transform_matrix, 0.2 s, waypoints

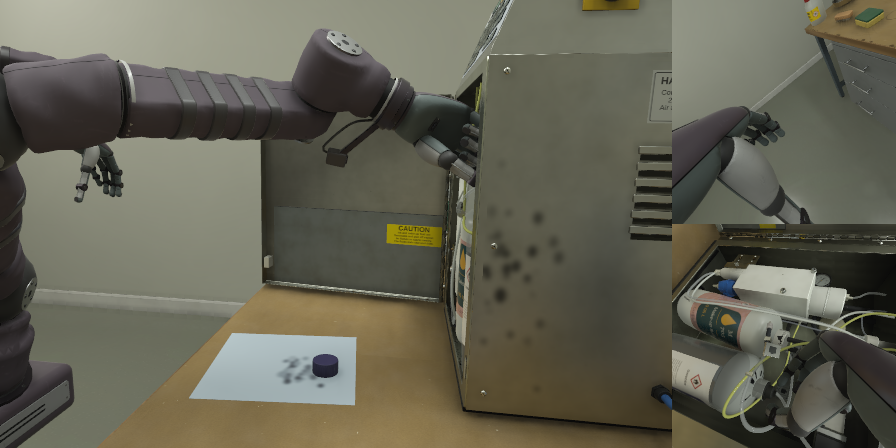R 94 -883 254, -41 -73 -55, 88 -47 -4, 12, tips 15 22 140, 15 63 141, 7 35 79, -9 32 70, -23 32 62. L 482 -79 180, 0 0 -100, -100 0 0, 114, tips 15 24 137, 21 -109 141, 4 -109 141, -13 -110 136, -28 -111 118. Camera -511 -779 309, 97 15 -17, 16 -99 2
right matrix: 0.229 0.884 -0.409 0.094 0.506 -0.467 -0.726 -0.883 -0.832 -0.040 -0.554 0.254; gripper: 0.012; thumb: 0.015 0.022 0.140; index: 0.015 0.063 0.141; middle: 0.007 0.035 0.079; ring: -0.009 0.032 0.070; little: -0.023 0.032 0.062
left matrix: 0.000 -1.000 0.000 0.482 -1.000 0.000 0.003 -0.079 -0.003 0.000 -1.000 0.180; gripper: 0.114; thumb: 0.015 0.024 0.137; index: 0.021 -0.109 0.141; middle: 0.004 -0.109 0.141; ring: -0.013 -0.110 0.136; little: -0.028 -0.111 0.118

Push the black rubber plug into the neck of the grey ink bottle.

right matrix: 0.243 0.922 -0.302 0.096 0.586 -0.388 -0.712 -0.853 -0.773 -0.004 -0.634 0.275; gripper: 0.016; thumb: 0.014 0.019 0.140; index: 0.014 0.064 0.141
left matrix: 0.000 -1.000 0.000 0.482 -1.000 0.000 0.001 -0.080 -0.001 0.000 -1.000 0.180
